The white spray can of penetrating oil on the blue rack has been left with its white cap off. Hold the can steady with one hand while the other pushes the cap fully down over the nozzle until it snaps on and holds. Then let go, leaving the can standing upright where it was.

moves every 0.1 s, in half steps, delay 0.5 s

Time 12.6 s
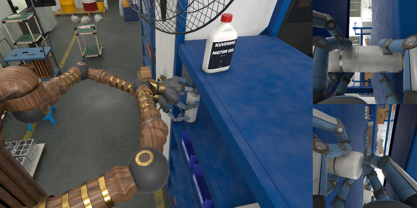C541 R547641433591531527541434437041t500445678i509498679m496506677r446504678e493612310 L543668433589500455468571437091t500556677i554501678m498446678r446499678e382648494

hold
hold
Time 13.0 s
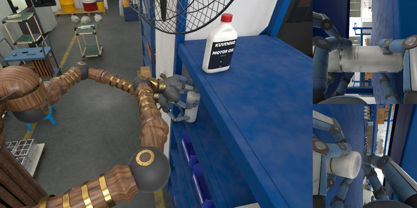C541 R547639433591531527541434437041t500445678i509497679m496506677r444503679e493611309 L543668433589499454468571437091t500556677i554501678m498446678r446499678e382648495

R471490488t500499500i501500500m500501500r499499500
R459488484t500498500i502500500m500502500r498499500
R448480476t500497500i502500500m501502500r497499500e498488501
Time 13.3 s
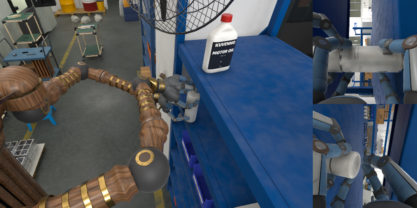C541 R547639433591531527541434437041t500445678i509497679m496506677r445504678e493611309 L543668433589499455468571437091t500556677i554501678m498446678r446499678e382648495

R440474471t500493500i510501500m502512501r493498500e499482496
R437470459t500488500i521502500m503523501r488497500e502482487 L496494495
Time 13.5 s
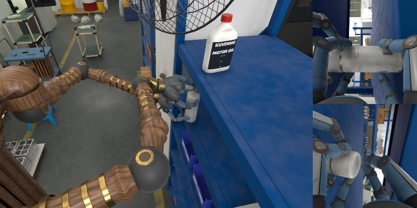C541 R547639433591531527541434437041t500445679i509497679m496505677r445505678e493610309 L543668433589499454468571437091t500556677i554502678m498446678r446499678e382648495

R435470447t500485500i530502500m503533501r484497500e504480480 L497490497
R442472435i531502500m502533501e507478468 L503486497
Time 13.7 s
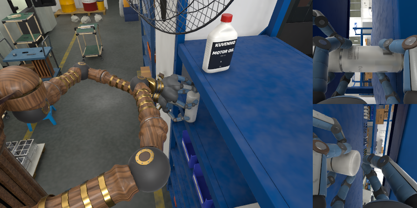C541 R544638432591530528541434437042t500445679i510497679m495506677r445505678e493609309 L543668433589499454468571437091t500556677i554502678m498446678r446499678e382648494

R454476427t500496500i527501500m501528501r494499500e509482462 L511486496
R468482432t500501500i521501500m501522501r500499500e509490463 L520492498
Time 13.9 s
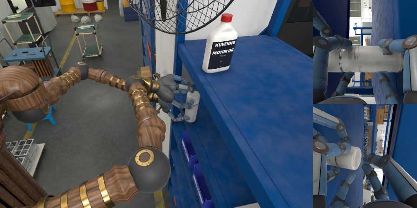C541 R539636430591530528541434437044t500443679i511497679m496507677r444504678e493608308 L543668433589499455468571437091t500556677i554501678m498446678r446499678e382648494

R481488447t500503500r503499500e506492473 L525496500
R492496469t500504500r504500500 L521500502
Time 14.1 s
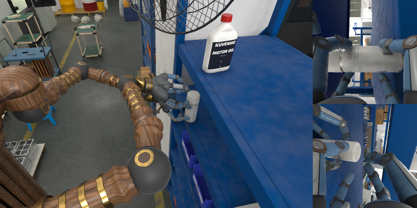C541 R532633426591530528541434437060t500437679i519498678m497516677r438502678e494605305 L543668433589500454468571437091t500556677i554502678m498446678r446499678e382648494

Rt500504500r505500500 L515502501500498500500
Rt500504500r505500500 L504506501
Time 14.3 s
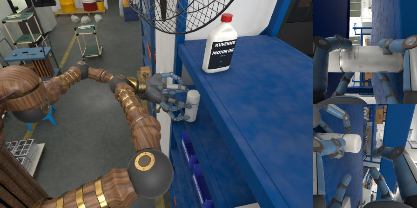C541 R524630418591530528541434437095t500427679i543499679m499542678r428501678e495601298 L544667433589500454468571437091t500556677i554502678m498446678r446499678e384646495

Rt500504500r505500500 L497508497t500493499i491496498m504510498r509504498
Rt500505500r505500500 Lt500498499i497497499m503503499r503503499
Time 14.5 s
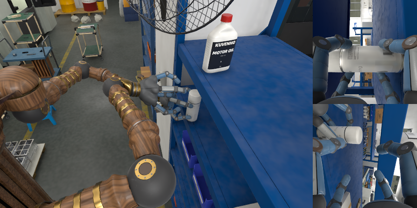C541 R521628413591530528541434437105t500427679i553500679m499553679r428500678e496600296 L546667434589500454468571437091t500556677i554502678m498446678r446499678e385646495

Rt500505500r505500500 Lt500501500i501500500m500499500r499500500
Rt500505500r505500500 Lt500502500r499501500
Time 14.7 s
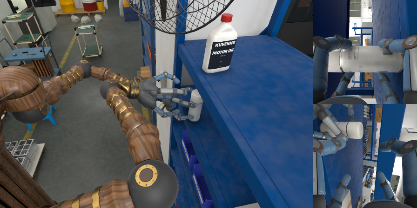C541 R521628409591531528541434437109t500430679i559500679m500558679r430500678e496600293 L549667434589500454468571437091t500556677i554502678m498446678r446499678e388645494

Lt500502500i502499500m501498500r498501500
Lt500502500i503499500m501498500r498502500
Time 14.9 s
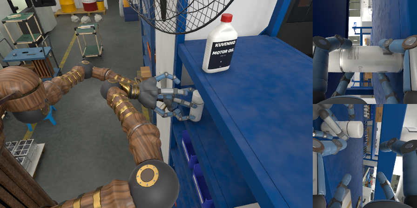C541 R521628409591531527541434437106t500433679i559500679m500559679r433500678e496600294 L550668434589500455468571437091t500556677i554502678m498446678r446499678e388646494

Lt500506500i508499500m502493500r493502500
L497498497t500509501i512499501m502488501r488502501
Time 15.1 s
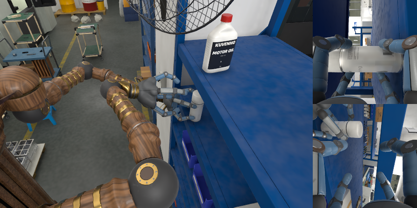C541 R520628410591531527541434437104t500435679i559500679m500559679r435500678e496599294 L550668435589499455469571437091t500556678i554502678m498445678r445498678e388647494

Li509499501m502490501
Lm501495501r495501501
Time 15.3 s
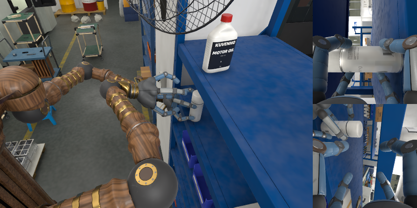C541 R520628409591531527541434437101t500438679i559500679m500559679r438500679e496600294 L550668434589500455469571437094t500558678i555502678m497444678r444497678e388647494

L495498497m501499500
L485496500
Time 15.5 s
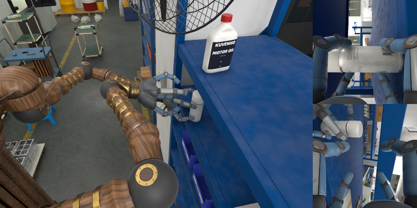C541 R521628409591531527541434437100t500440679i559500679m500559679r440500679e496600294 L550669434589500455468571437097t500559678i556502678m497443678r443498678e389647494

L475496506
L457494516
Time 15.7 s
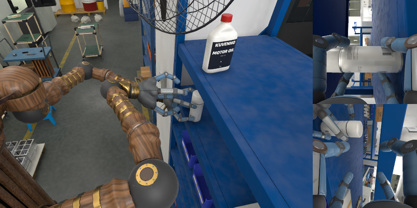C541 R521628409591531527541434437100t500440679i559500679m500559679r440500679e496600294 L550669434589500455468571437111t500566678i565501678m499435679r435499679e389647494

L438490528
L420486534i501499500
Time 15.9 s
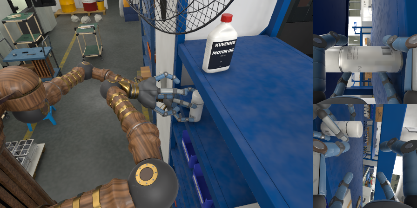C541 R520628409591531527541434437100t500440679i559500679m500559679r440500679e496600294 L550669434589500455468571437116t500568679i567501679m499432679r432500679e389647494

L413480538
L419478536
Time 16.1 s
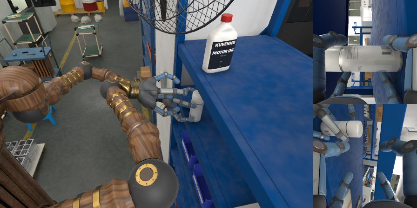C541 R521628409591531527541434437100t500440679i559500679m500559679r440500679e496600294 L549669435589500455468571437116t500568679i567501679m500432679r432500679e386646494

L431480528
L451484518
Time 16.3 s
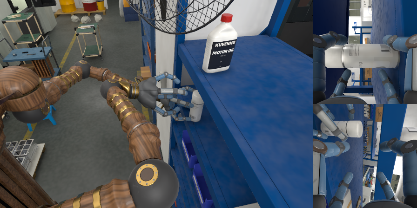C541 R521628409591531527541434437100t500440679i559500679m500559679r440500679e496600294 L543668438589500455469571437116t500568679i567501679m500432679r432500679e379643496

L470488512
L487494504
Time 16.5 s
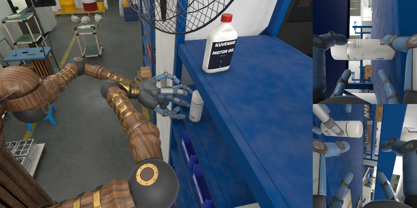C541 R521628409591531527541434437100t500440679i559500679m500559679r440500679e496600294 L537667441590500456469571437116t500568679i567500679m500432679r432500679e375640496

hold
L497498497
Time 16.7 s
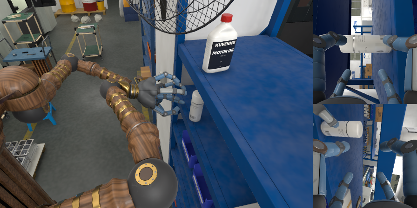C541 R520628409591531527541434437100t500440679i559500679m500559679r440500679e496600294 L527665446590500456469571436116t500568679i568500679m500432679r432500679e366633497

hold
hold
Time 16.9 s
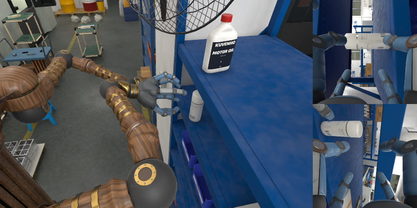C541 R520628409591531527541434437100t500440679i559500679m500559679r440500679e496600293 L522663449590500456469571437116t500568679i568500679m500432679r432500679e361629497

L496496495
R494496494 L496496495
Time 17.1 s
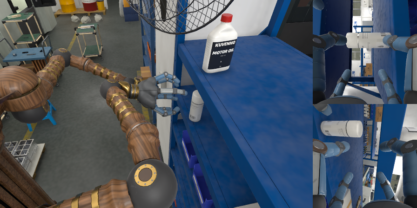C541 R521628409591531527541434437100t500440679i559500679m500559679r440500679e496600293 L520663449589500455468571437116t500568679i568500679m500432679r432500679e360627497

L496496493
L496496495
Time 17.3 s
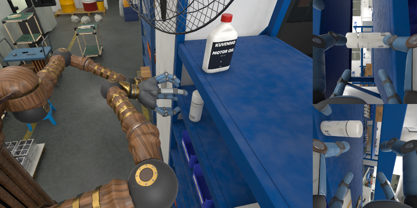C541 R521628409591531527541434437100t500440679i559500679m500559679r440500679e496600294 L520663450589500455468571437116t500568679i568500679m500432679r432500679e360626497

hold
hold
